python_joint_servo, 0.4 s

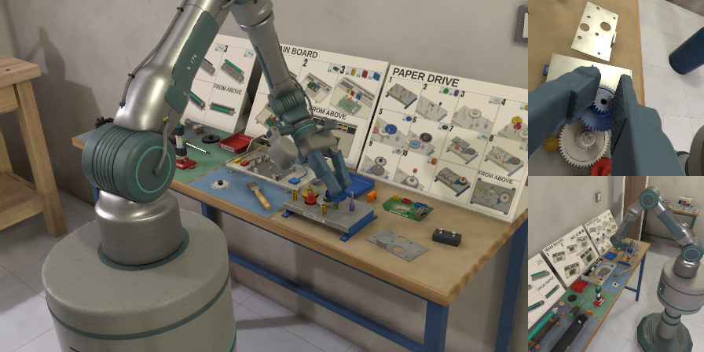R joints 17 42 112 -53 64 -36, 385 -295 90, -50 -60 -62, -83 54 15, 17. Torso joints 219. Base. Camera -778 -559 741, 83 31 -46, 33 -94 -6
arm.servo_j([0.296, 0.741, 1.962, -0.932, 1.123, -0.632])
arm.gripper.move(0.017)
torso.move(0.219)
base.move(0.000, 0.000, 0.000)

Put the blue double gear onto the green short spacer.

arm.servo_j([0.297, 0.738, 1.966, -0.930, 1.121, -0.636])
arm.gripper.move(0.032)
